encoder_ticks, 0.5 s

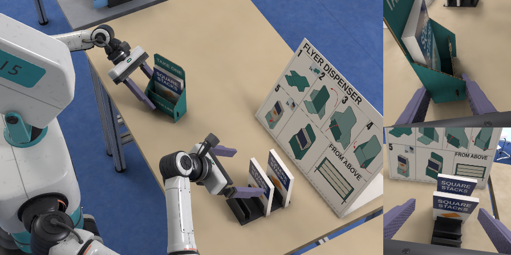R joints 74 51 -63 125 -134 85 61, 557 -188 164, 75 6 -66, 9 -100 0, 128. L joints 6 59 -5 111 -85 61 -44, 471 239 25, 40 -68 -62, -86 -50 0, 58. Torso joints 317. Base. Camera 99 -971 1573, 22 55 -80, 92 -39 -1
2892,2624,1332,3466,524,3017,2745,128,2115,2716,1985,3311,1079,2747,1547,58,317,0,0,2048

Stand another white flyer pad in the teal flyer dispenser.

2874,2647,1333,3448,515,2984,2730,128,2118,2712,1981,3303,1082,2751,1540,54,317,0,0,2048
